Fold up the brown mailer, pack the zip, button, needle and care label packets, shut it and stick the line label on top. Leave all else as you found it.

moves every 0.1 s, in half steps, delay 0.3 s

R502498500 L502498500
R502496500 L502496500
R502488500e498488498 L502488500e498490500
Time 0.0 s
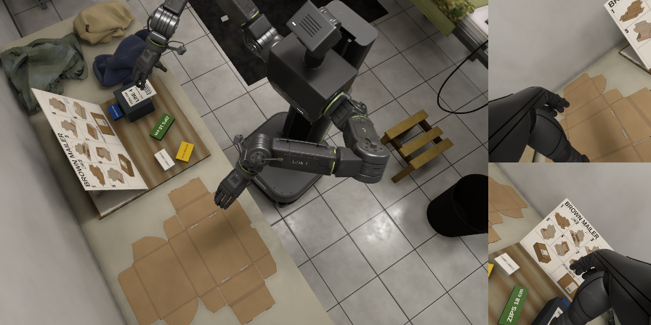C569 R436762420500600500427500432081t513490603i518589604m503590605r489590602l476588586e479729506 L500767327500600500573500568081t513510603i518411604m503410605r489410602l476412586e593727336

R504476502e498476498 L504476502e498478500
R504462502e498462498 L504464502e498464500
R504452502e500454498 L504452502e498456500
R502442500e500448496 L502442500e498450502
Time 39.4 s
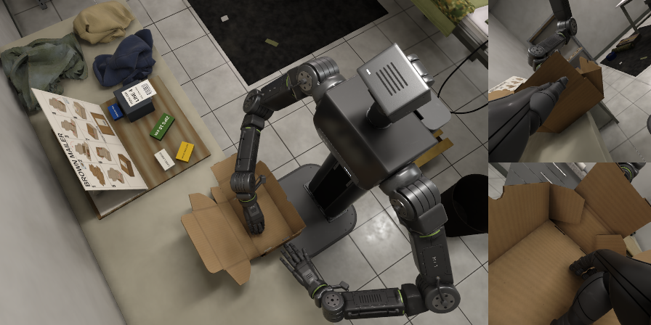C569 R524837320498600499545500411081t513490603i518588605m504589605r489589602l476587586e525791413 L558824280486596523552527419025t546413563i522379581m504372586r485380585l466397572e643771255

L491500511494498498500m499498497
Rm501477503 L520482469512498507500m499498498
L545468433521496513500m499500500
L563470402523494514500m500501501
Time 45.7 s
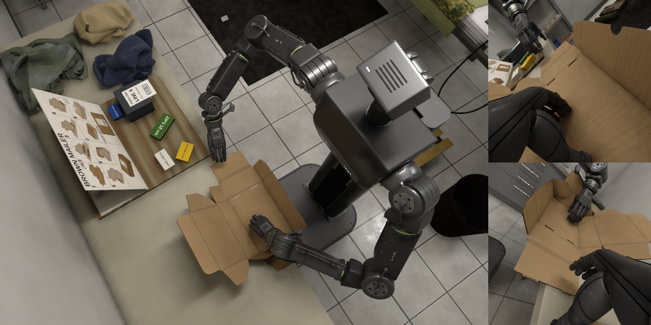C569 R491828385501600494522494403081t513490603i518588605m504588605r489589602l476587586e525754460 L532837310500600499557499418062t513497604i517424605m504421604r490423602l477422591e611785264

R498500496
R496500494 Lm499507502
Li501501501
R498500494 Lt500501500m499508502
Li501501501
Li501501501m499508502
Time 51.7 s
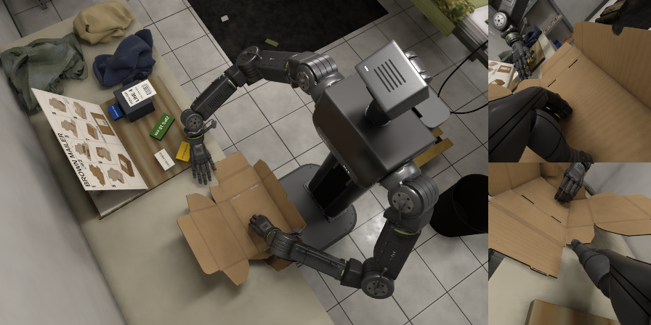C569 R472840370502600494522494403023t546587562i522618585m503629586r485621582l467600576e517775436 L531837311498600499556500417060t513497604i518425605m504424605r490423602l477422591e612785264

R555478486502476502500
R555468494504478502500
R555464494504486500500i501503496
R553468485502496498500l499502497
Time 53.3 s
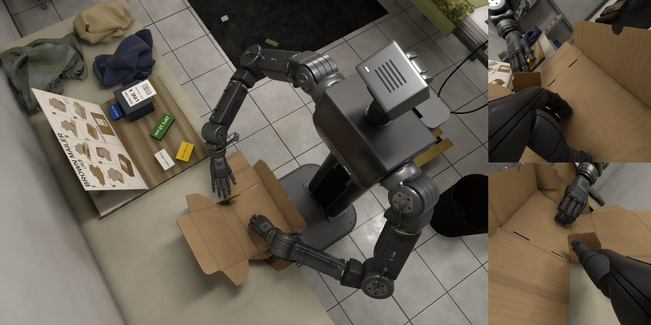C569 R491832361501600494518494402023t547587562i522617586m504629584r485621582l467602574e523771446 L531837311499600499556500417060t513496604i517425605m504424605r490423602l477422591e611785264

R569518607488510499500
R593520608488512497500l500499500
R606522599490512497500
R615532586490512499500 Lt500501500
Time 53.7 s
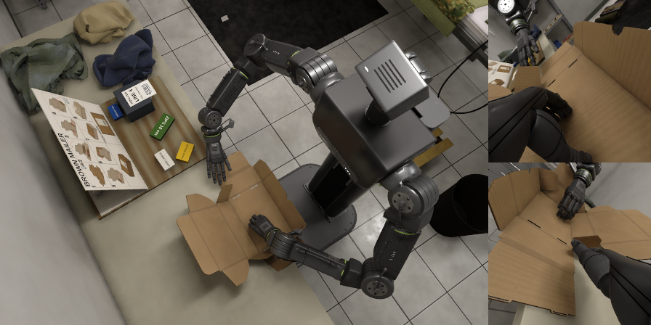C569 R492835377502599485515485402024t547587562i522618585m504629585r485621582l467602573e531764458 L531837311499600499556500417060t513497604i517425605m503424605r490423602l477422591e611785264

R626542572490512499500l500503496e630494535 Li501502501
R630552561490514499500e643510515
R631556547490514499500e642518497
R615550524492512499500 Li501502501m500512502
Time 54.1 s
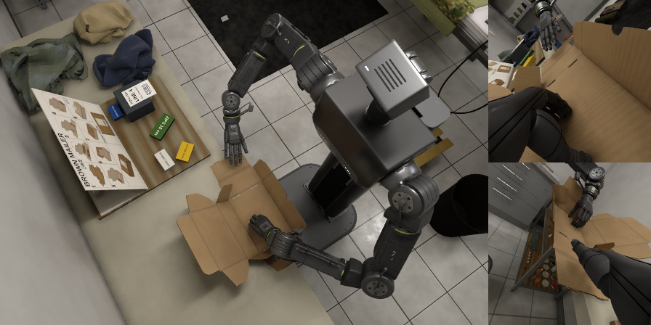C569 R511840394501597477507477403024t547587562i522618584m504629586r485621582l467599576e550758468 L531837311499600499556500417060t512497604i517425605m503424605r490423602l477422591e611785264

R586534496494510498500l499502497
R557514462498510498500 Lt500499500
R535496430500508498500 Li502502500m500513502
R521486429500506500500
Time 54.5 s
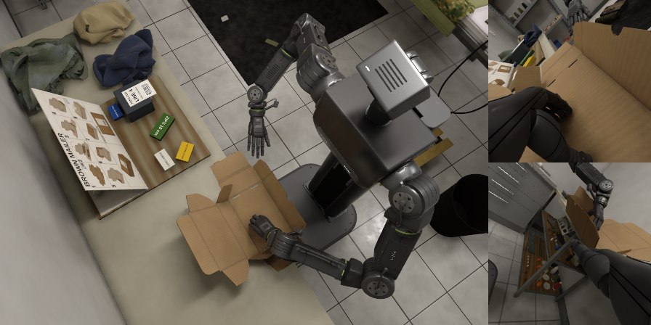C569 R533849401499596471499471404024t547587562i522618584m504629586r485621582l467601574e572761467 L532837311498600499557500418061t512497604i517424606m503423605r490423602l477422591e611785264

R509488452
Li501502500
Ri500500499
hold
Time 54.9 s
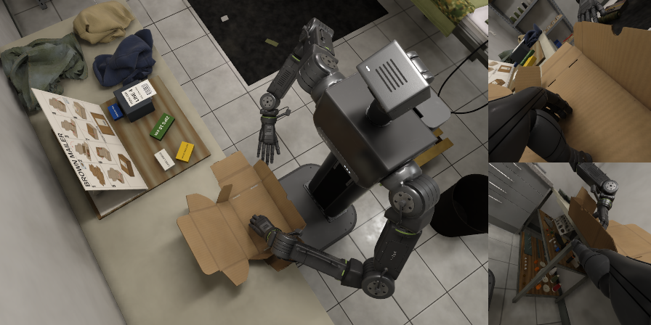C569 R540849392498596470494470405024t547587562i522618584m504629586r485621582l467601574e574762466 L531837311498600499557500418060t512497604i518424606m504424605r490423602l477422591e611785264

Lm500513501
Ri500503496
hold
R498502494 Li500501499
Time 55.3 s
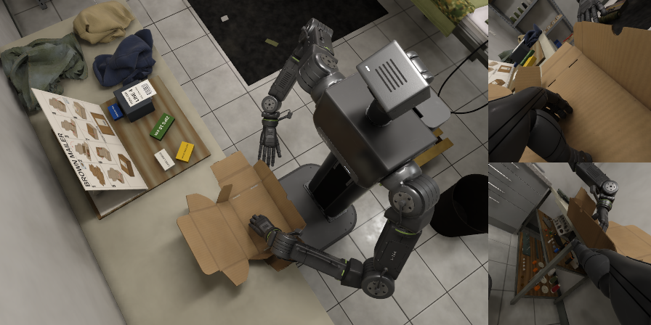C569 R540848391498595470494470405023t547587562i522617586m504629586r485621582l467602574e574762466 L531837311498600499557500418060t512497604i518425606m503424605r490423602l477422591e611785264

Re490500503
hold
Li500501500
Rl500499500 Li500500501
hold
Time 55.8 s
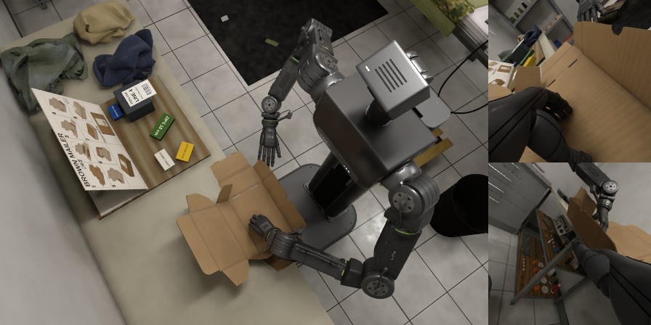C569 R540848390498595470494470405024t547587562i522618585m504629586r485621582l467602574e572762466 L531837311499600499557500418060t512497604i518426605m503424605r490423602l477422591e611785264

R494498496
R473486490502496498500l499503496 Li499500500m500513502
R447472482504492498500 Li499500500
R434462474506486500500 Li499500500
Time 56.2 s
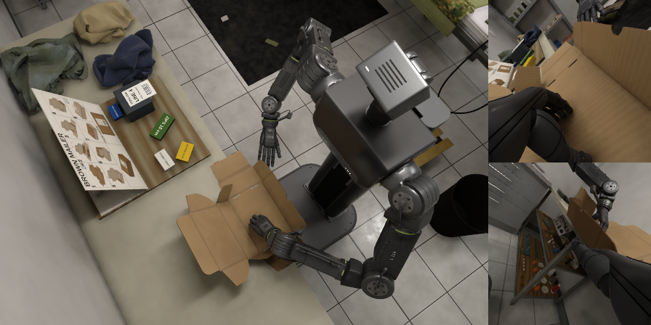C569 R540848390498595470494470405024t547587562i522618585m504629586r485621582l467599576e572762466 L532837311499600499556500417060t512497604i518425605m503424605r490423602l477422591e611785264

R434458468508480501500
R441458458510472501500l500502497 Li500499500
R447460450512466501500
R460466445514462501500m500501499
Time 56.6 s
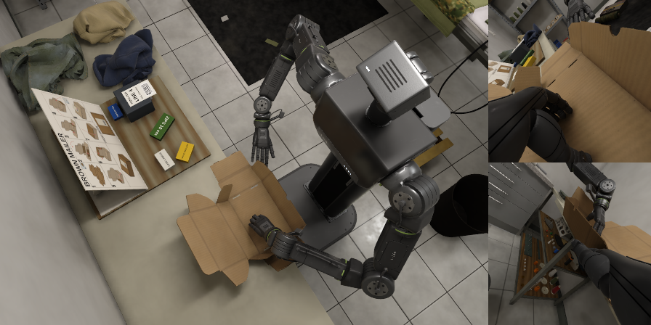C569 R529842386501597474504474404024t547587562i522618585m504629586r486620583l467601574e556759468 L532837311498600499556500417060t512497604i518425605m503424605r490423602l477422591e611785264

R470472442514460503500m500501499
R481480447514464503500 Li499498500
R489486459510470503500m499502496
R492496495504488500500m499503496
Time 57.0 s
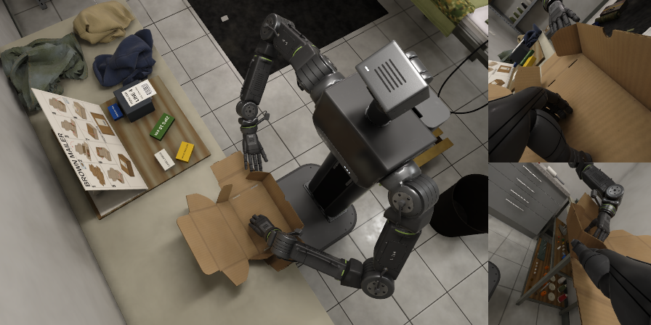C569 R523836378504598482524481405023t547587562i522618585m504627588r485621582l467601574e536758464 L531837311498600499556500417060t512497604i518425605m503424605r490423602l477422591e612785264

R494506538496506500500m499502497
R497514572490522497500m500502497 Li499498500
R502522590486532495500m501502498
R511536601480542495500m501501499
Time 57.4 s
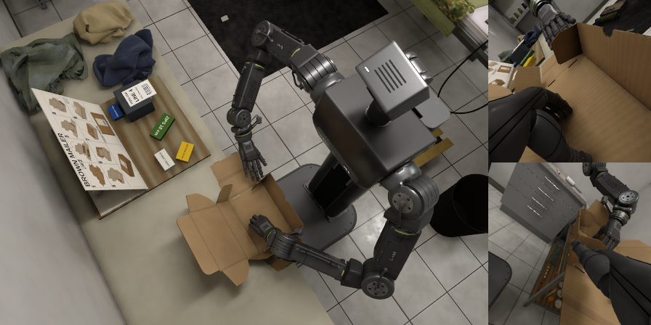C569 R521835377505599485534484407024t547587562i522618584m503628586r485621582l467601574e533759462 L531837311498600499556500417060t512497604i518425605m503424605r490423602l477422591e611785264

R521550608476548496500m501500501
R524562594476550498500
R523570570478546501500 Li500499500
R517578539480538503500i501500500
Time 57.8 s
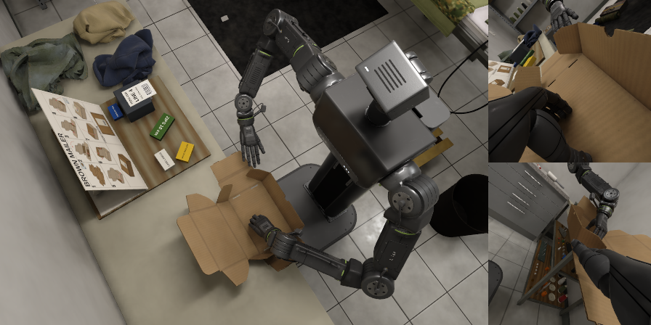C569 R523842396503595470508470405024t547587562i522618584m504630585r485621582l467602574e550756469 L531837311498600499556500417060t512497604i517424605m503424605r490423602l477422591e612785264

R507580514484528503500l500499500 Li501499500
R475558478488516501500 Lm501514501
R445528450490504501500i500500499e462550463
R439492448494494500500l499503496e445522486
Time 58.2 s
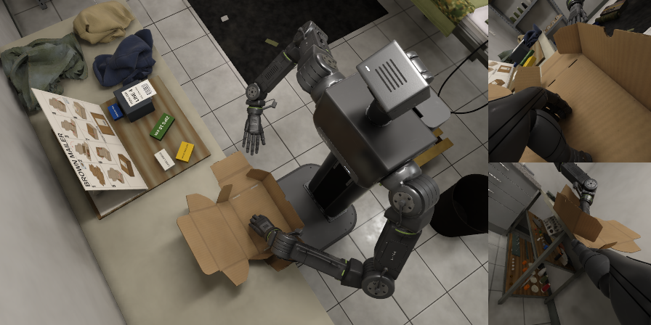C569 R525854404494591459489459410024t547587562i522618585m504629586r485621582l467602574e572769462 L532837311498600499556500417060t512497604i517424605m503424605r490423602l477422591e611785264

R448464463498486500500e443494508
R456434471500476500500i500504495e438470526 Li501500500
R454412467502466500500e420456533
R443404452504454500500e388456521
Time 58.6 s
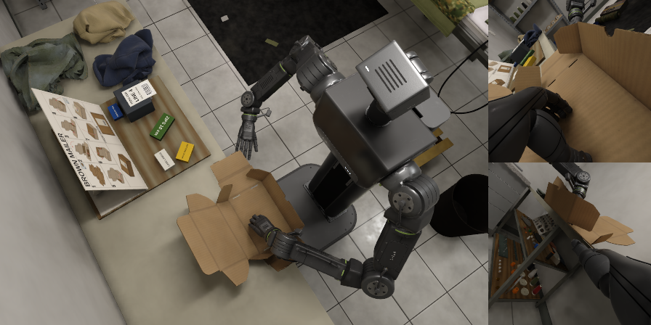C569 R516855396495589455490454412023t547587562i522616587m504629586r485621582l467600575e565774458 L531837311498600499556500417060t512497604i518424605m504424605r490423602l477422591e611785264

R436404434506444500500m499500499e368464501
R443410420508440501500e367472481
R460418411510444503500e382482468
R486430407514456505500
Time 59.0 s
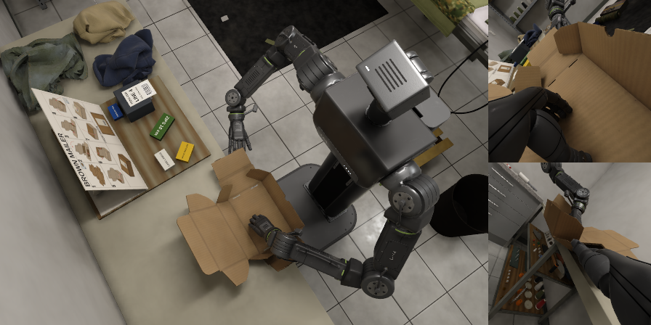C569 R507839389506590457514456411023t547587562i522618585m504627588r485621582l467601574e547767462 L531837311498600499557500418060t512497604i518424605m504424605r490423602l477422591e611785264

R510444404518468507500
R533462402523480510500m499503497 Li500500501m499513502
R544480405525488514500 Lt500501500
R548498409527496516500m499502498
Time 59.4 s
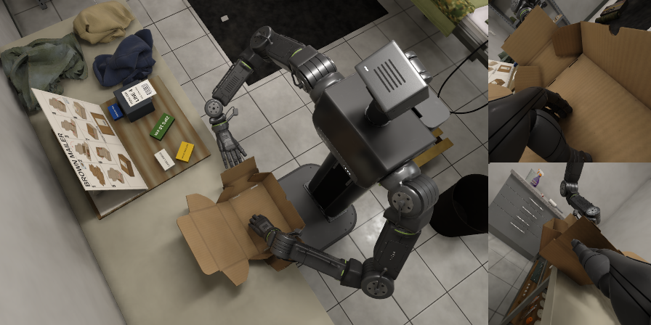C569 R504826373515594468541465416023t547587562i522618584m504627588r485621582l467602574e529764456 L531837311499600499557500418060t512497604i518424605m504424605r490423602l477422591e611785264

R545510419527500516500m499502498
R530512444521502511500l500499500
R514504473m500502498 Li500500499
R491488515494502496500m500501499
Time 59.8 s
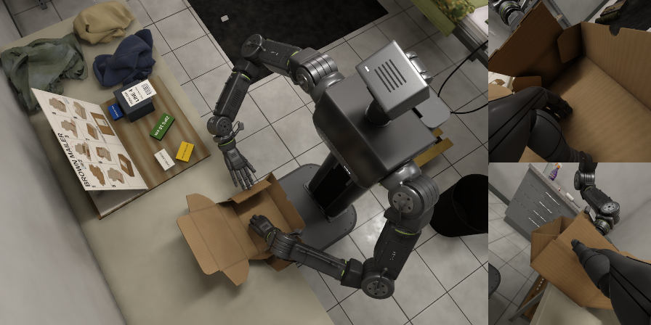C569 R511825358508599485548483414024t547587562i522618584m503629586r485621582l467602574e523769449 L531837311499600499556500417061t512497604i518424606m504424605r490423602l477422591e611785264

R471472552481502489500l500503496 Lm499513501
R454474585479506489500i500499500
R445486605486510493500m501499501 Lt500499500
R444504617494514498500
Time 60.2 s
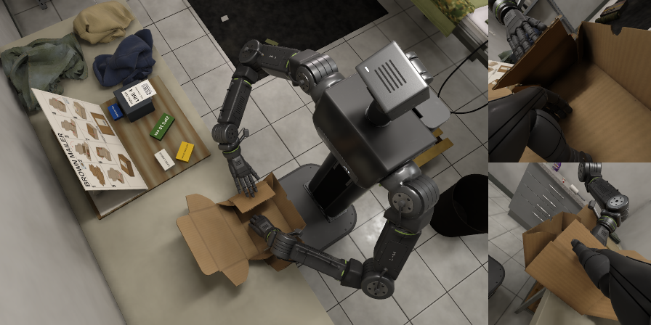C569 R510822361509598482546480414025t547587562i522618584m503631583r485621582l467600576e522767450 L531837311498600499556500417061t512498604i517424605m503424605r490423602l477422591e611785264

R448516621500516500500i500504495m501499501
R460528614502520500500m501499501 Lt501499500
R471532600502520500500m500499501
R484526565502514500500m500499501
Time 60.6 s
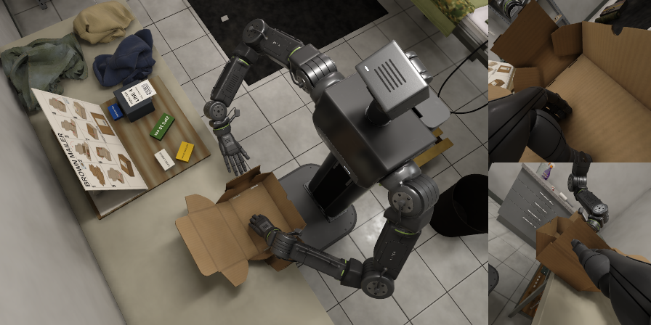C569 R502822379510597477540475412023t547587562i522616587m503630584r485621582l467601574e525754461 L531837311499600499556500417060t512497604i517424605m503424605r490423602l477422591e611785264

R492514532 Li501500501
Lm500512502
hold
hold
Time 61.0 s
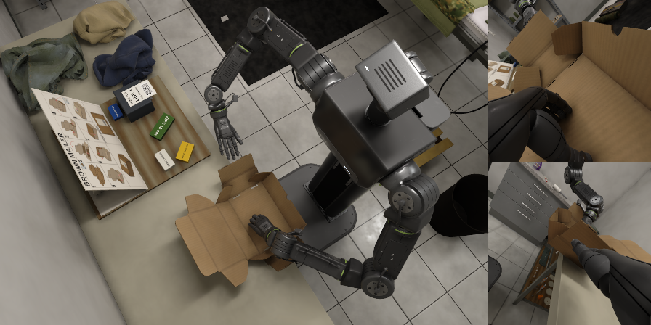C569 R499826392508597476532475408024t547587562i522618585m504629585r485621582l467601574e529749465 L531837311499600499556500417060t513497604i517424605m503424605r490423602l477422591e611785264

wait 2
R500500498
Rl500499500
hold
Li501501499m500513501
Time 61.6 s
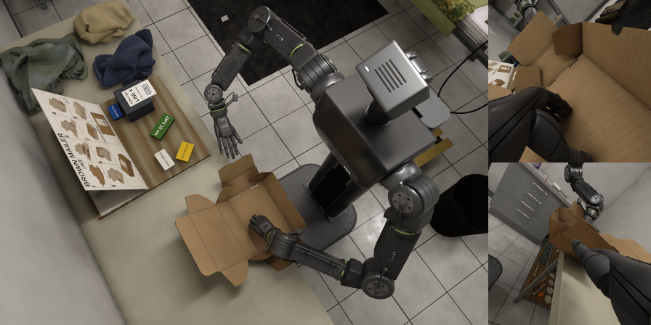C569 R499827393508597477531475408024t547587562i522618584m504629585r485621582l467602574e529749465 L531837311499600499556500417060t513497604i518424606m503424605r490423602l477422591e612785264

Rl499503496
hold
Lt499500500
Rt504498500
Rt520482508i499500499m500498502 Li500501501
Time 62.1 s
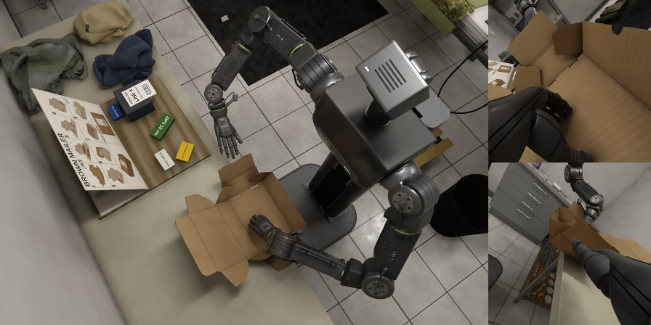C569 R498827393508597477531475408024t547587562i522618584m504629585r485621582l467600576e529749465 L531837311499600499556500417060t513497604i518424605m504424605r490423602l477422591e611785264

Rt525454522i497496502m500495503r501497502l501501499
Rt507426532i496493504m500486505r503493504l504502498
Rt470411527i497495503m500485503r504492504l506504496
Rt446423510i498496502m500491501r503496502l506504495
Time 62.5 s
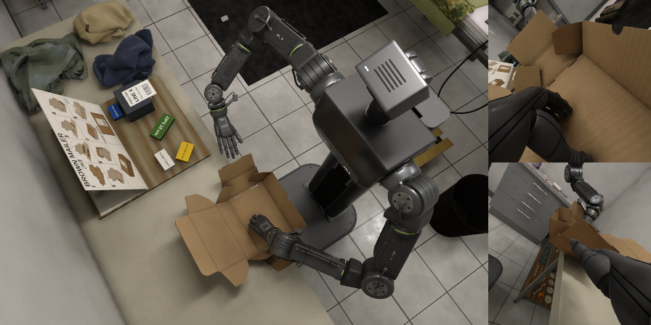C569 R499827393508597477531475408030t557580566i521618585m504628586r485621582l467601574e529749465 L531837311499600499556500417060t513497604i518424605m504424605r490423602l477422591e611785264

Rt452450496m500495500r502496502 Lm499513502
Rt471474490i500498501
hold
Rt497495496
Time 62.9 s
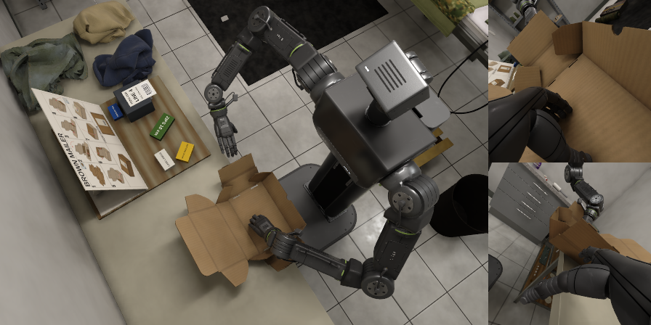C569 R499827393508597477531475408081t524480596i517611589m504613591r489613587l473605570e529749465 L531837311499600499556500417060t512497604i518424605m503424605r490423602l477422591e611785264

Rt498499498
Rt499500499 Le490498499
Lm500512502e479482483
Le470468468
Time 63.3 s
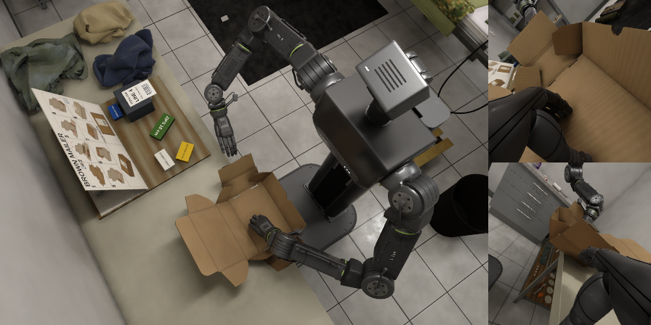C569 R499827393508597477531475408081t514469589i518610590m504611591r490611588l474605570e529749465 L531837311499600499556500417060t512497604i518424605m503424605r490423602l477422591e611785264

Le464460462
Le464462466
hold
hold
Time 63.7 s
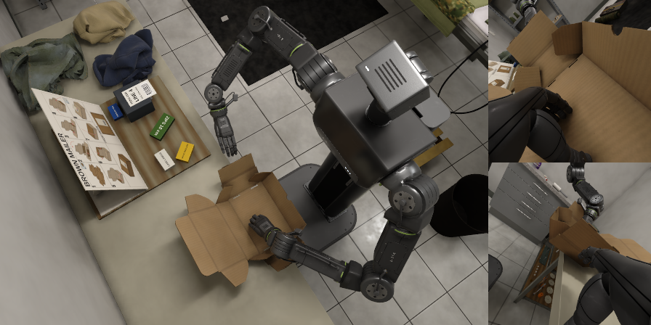C569 R499827393508597477531476408081t513469589i518610590m504611591r490611588l474605569e529749465 L531837311498600499556500417060t512497604i518425605m503425605r490423602l477422591e608780258

hold
hold
R501500492498500500500t500501501r500498502l500499502 L504520496495498492500
R503500484494500498500t500504504i500498502m500498501r500496503l501497504 L502512504498500494500t500499500i499500500m500506501r500502500l500501500
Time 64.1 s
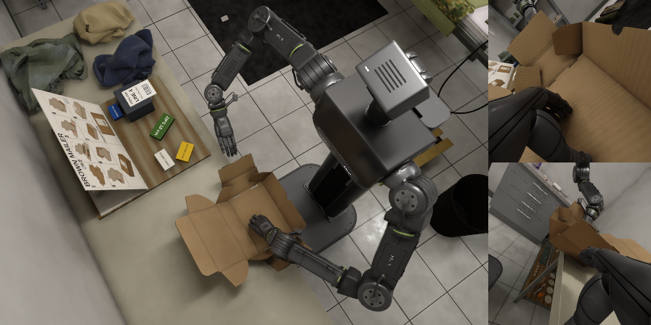C569 R499827393508597477531475408081t513469589i518610590m504611591r490611588l474605569e529749465 L531837311498600499556500417060t512497604i518425605m503425605r490423602l477422591e606776255

R503500478490500497500t500502502m500497502r500497502l501499502 L500498506502500496500i500501500
R506500476488500497500t500503502m500498500r500496503l501497504 L502480502504504498500t500497500i500502500m500505500r500503500l500502501
R508500476488500497500t500511507i500494504m500496502 L504452496508510503500t500495500i500501500m500502500r500504500l500503501
R510500477488498495500t500502503i500495504m500496504r500496504l501496504 L507424490514518505500t501486500i500506500m500503499r500506500l500506501
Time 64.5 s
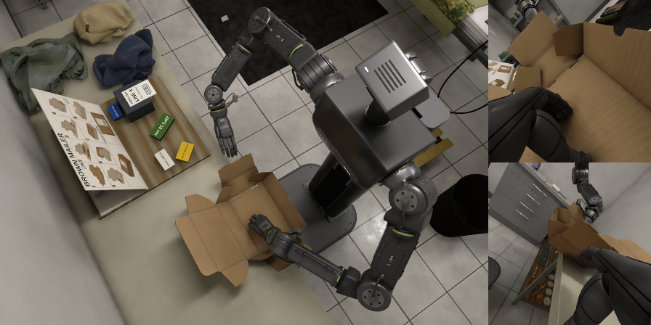C569 R499827390509596474531472409081t513471591i518609591m504610592r490608590l475603572e529751464 L531837311499600500556501417057t512497604i517425606m503428605r490425602l477424591e606777256

R510500477488498495500t500501502 L509414483518524507500t502474496i500513499m500506498
R508500476488498495500t500498499i500497503m500497503r500496503l501497503 L510416473518528507500t500497500i500503500m500504500
R507500478490500497500i500496503m500495504 L509434456518528507500t499502500i500503500r500504500l500503500
R505500480492500497500t500502501i500497502 L504450440520528507500t499506501i500502500m500501501r500503500l500501500
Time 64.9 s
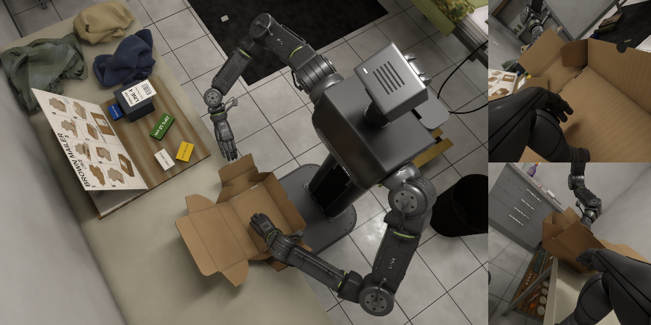C569 R500827386512594467531465412081t513476595i518604595m504605595r490604594l476600576e531756463 L532826310497600508548508413039t513484604i518432605m503433605r490430602l477429592e607772251

Rt500503502 L500466414520526507500t500499500i500503500m501500500r500506500l500505500
R504500494496500500500t500504502i500498501m500499500 L491474391520526507500t501489498i500506499m500502499r499507500l500507500
Rt500507504i500495503m500497501 L488482377518522507500t500497500i500504500m500505500r499504500l500503500
Rt500499500i501500500m499500500 L486486381514520507500t500493499i500505499m500503500r500503500l500504500e475480490
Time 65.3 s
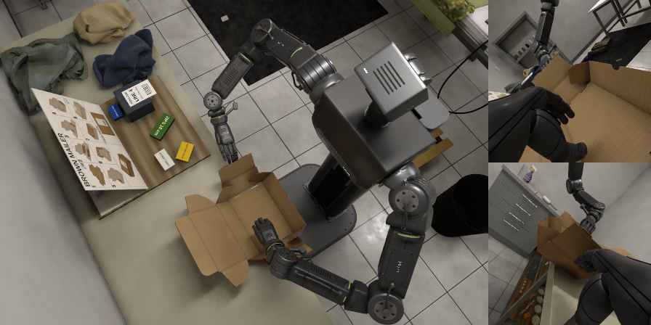C569 R500827382514592462531460414081t513477596i518600597m504601599r490602595l476598578e532760461 L532816301495598520532520407036t513484604i518436605m503435605r490434602l477432592e609767247

Rt500499500i500501499 L491492419510512505500t501483495i500511498m500506499e476480492
L497496460504506502500t500503501i500499500m500500501
Lt500495499i500504499m500503499
Ri500501500 Lt499512503i500495502m500499501
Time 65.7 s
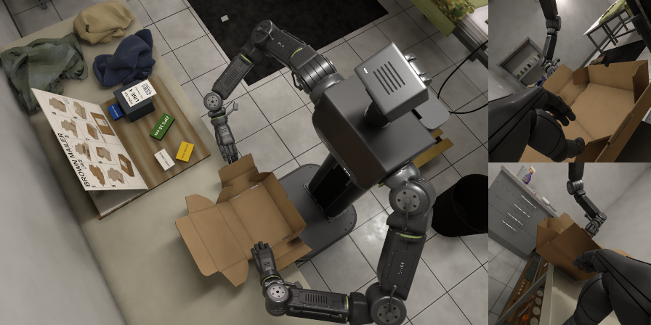C569 R501827382513591461531459414081t513479598i518599598m503600599r490602595l476598578e532760461 L529813281494595530520530407021t513474603i518442604m503440605r490439602l477437592e606764246

L502500500
Li500497501
Li500499500
R502500502 L504500498
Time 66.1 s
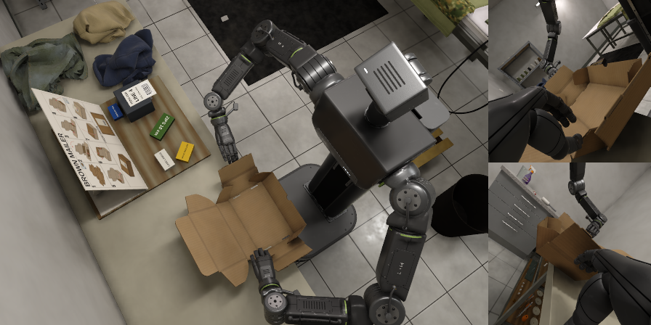C569 R501827382513591461531459414081t513479597i518600597m503600599r490602595l476598578e533760461 L529813280494595530519531407024t513478604i518442605m503440605r490440602l477438592e606763246

R504498502
L504502498
R504498502
hold
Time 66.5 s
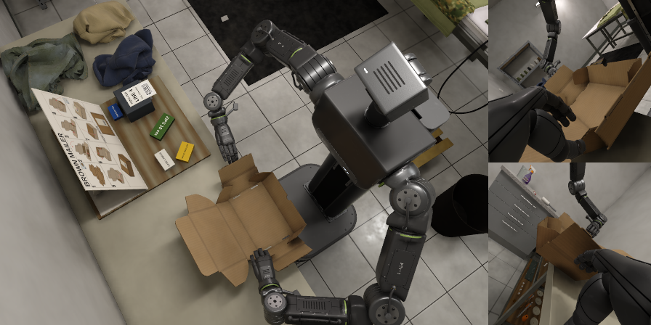C569 R501827382513591461531459414081t513479597i518600598m503600599r490602595l476598578e533760461 L529813279494595530519531407028t512481604i518441605m503440605r490440602l477438592e606763245

hold
hold
Re504508498
Re522528493
Re539550487 L504498500
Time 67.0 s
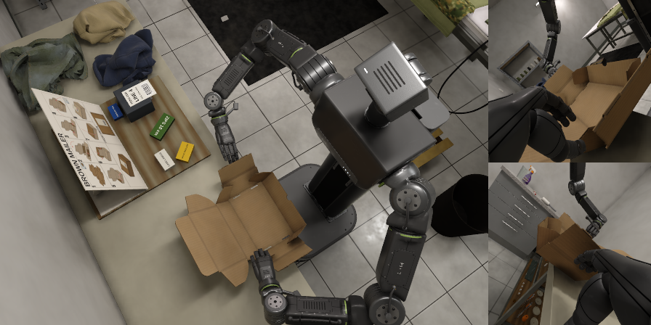C569 R501827383513591461531459414081t513479597i518600598m503600599r490602595l476598578e533760461 L529813279494595530519531407028t512481604i518441605m503440605r490440602l477438592e606763246

Re549562479
Re550564473
Re536546476
hold
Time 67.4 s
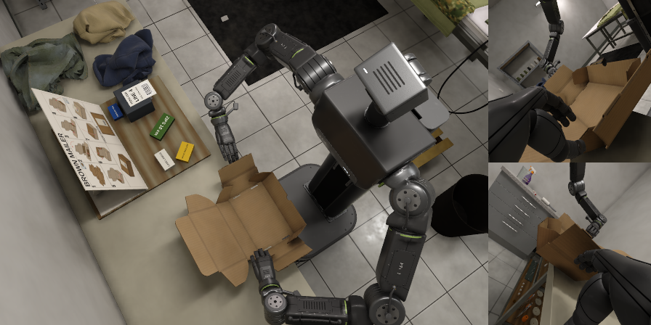C569 R501827383514591461531459414081t513479597i518600598m503600599r490602595l476598578e539767460 L530813279494595530519530407028t512481604i518441605m503440605r490440602l477438592e606763245

hold
hold
L500508504t500499500i500502500m500502500r500501500
L500516506t501495499i500503499m500502499r500504500l500504500
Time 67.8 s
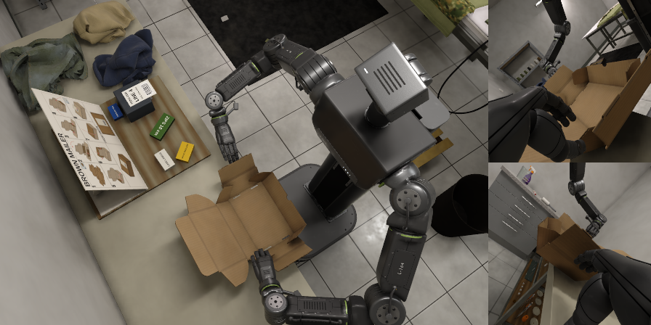C569 R501827383513591461531459414081t513479597i518600598m503600599r490602595l476598578e543772457 L530813279494595530519531407028t512481604i518441605m503440605r490440602l477438592e606763245

L501526508t501485496i500508498m500504498
L501530508t500496500i500503500m500504500r500504500
L499534510t500495499i500503500m500502500l500502500
L499536512t499505502i500498501m500500501r500502500l500502500
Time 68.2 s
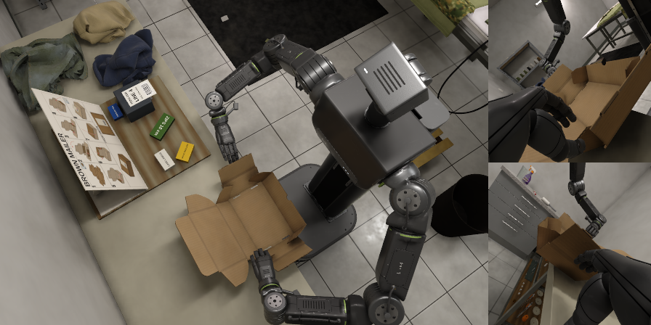C569 R501827383513591461531459414081t513479597i518600598m503600599r490602595l476598578e543772457 L529816280494595530519531407020t513476603i518444605m503442605r490442602l477441592e605764246

L499536512t500501500i500501500m500501500r500502500
L499532512t501491498i500505499m500503499
L499522508t501500500i500501500m500501500
L502510504t501491498i500504499m500502499
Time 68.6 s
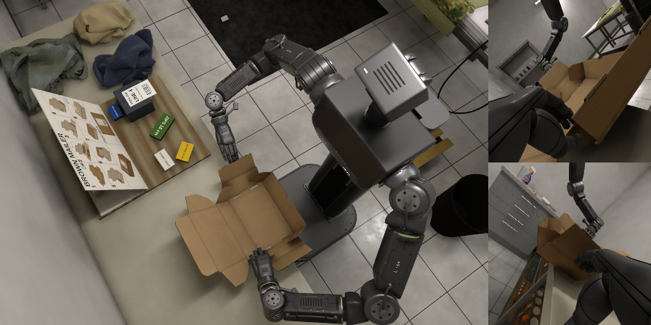C569 R501827383513591461531459414081t513479597i518600598m503600599r490602595l476598578e543772457 L529822282494595530519531407017t513474604i518446605m503444605r490445602l476443592e604767249

Lt499506502i500498501m500500501
Lt500498500i500502500m500501500r500505500l500505500
Lt499504502i500499501m500500501r500502500l500504500
Lt500499501i500504500m500504500r500505500l500506500
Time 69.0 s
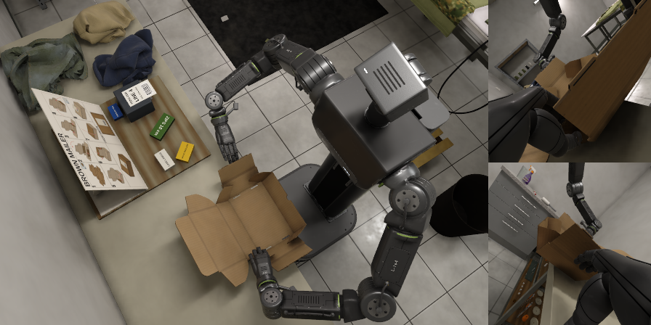C569 R501827383513591461531459414081t513479597i518600598m503600599r490602595l476598578e543772457 L529825283494595530519531407008t513469603i518449604m503447604r490446602l476444592e603769250

Lt500499501r500505500l501507500
Lt500496500i500505500m500505500
Lt500495500i500504500m500505500r500505500l501506499
Li500504500m500505500r500505500
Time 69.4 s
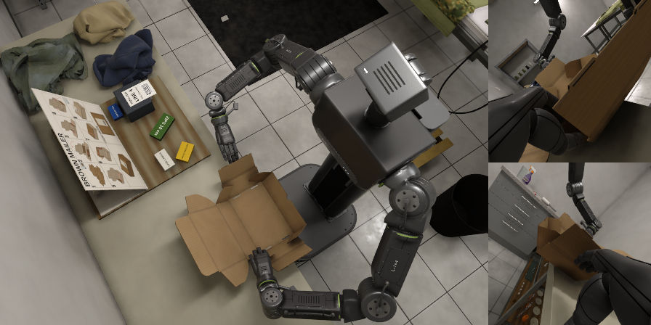C569 R501827383513591461531459414081t513479597i518600598m503600599r490602595l476598578e543772457 L529825283494595530519531407008t513471604i518451605m503449605r490451602l476450592e603769250

Lt500496500i500505500m500505500
Lt500501500i500503500m500505500r500500499
Lt501485494i499506497m500503498r500503499l500502500
Lt504471485i499513493m500505496r501504498
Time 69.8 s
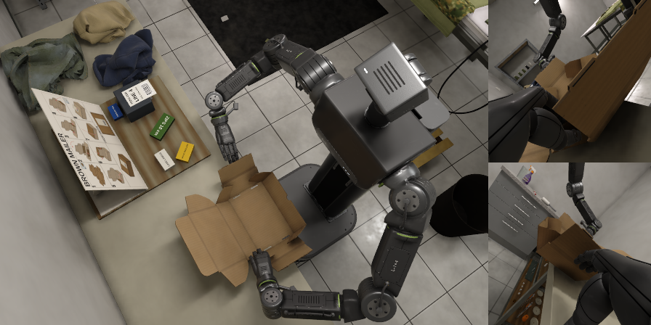C569 R501827383513591461531459414081t513479597i518600598m503600599r490602595l476598578e543772457 L529825283494595530519531407001t513468605i518455606m503455606r489455603l477456591e603769250

Lt506461475i498518489m501508494r501505498
Lt505464477r501506497
Lt504465478i495519490
Li497520489m500509495
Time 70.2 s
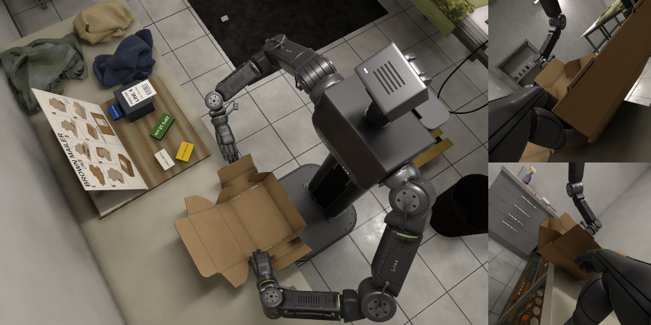C569 R501827383513591461531459414081t513479597i518600598m503600599r490602595l476598578e543772457 L529825283494595530519531407000t514466604i521456605m503456604r490456602l477458591e603769250

Li497521489
Lt504467479
hold
hold
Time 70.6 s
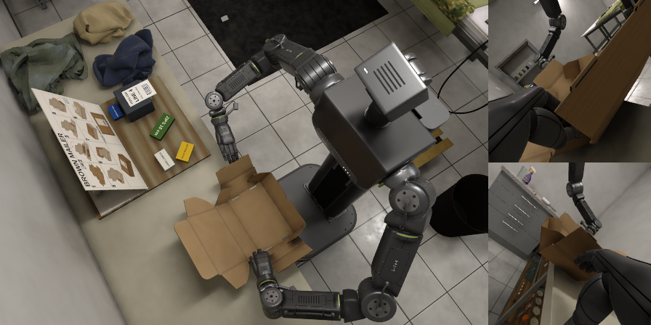C569 R501827383513591461531459414081t513479597i518600598m503600599r490602595l476598578e543772457 L529825283494595530519531407000t514464604i517454605m504455604r490457602l477458591e603769250

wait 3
L502498500
hold
Li498522488
hold
hold
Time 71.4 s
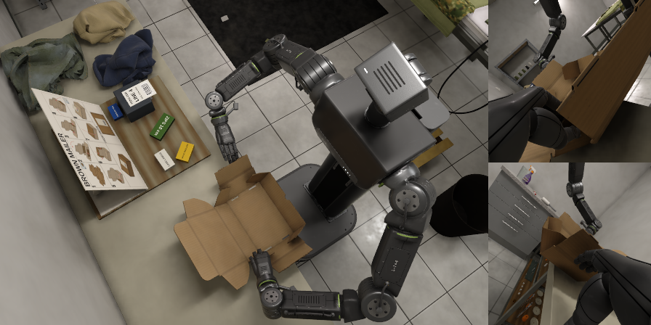C569 R501827383513591461531459414081t513479597i518600598m503600599r490602595l476598578e543772457 L529825283494595530519531407000t514464604i518454605m504455604r490457602l477458591e603769250

hold
hold
R517482485502502500500
R530468472504504500500
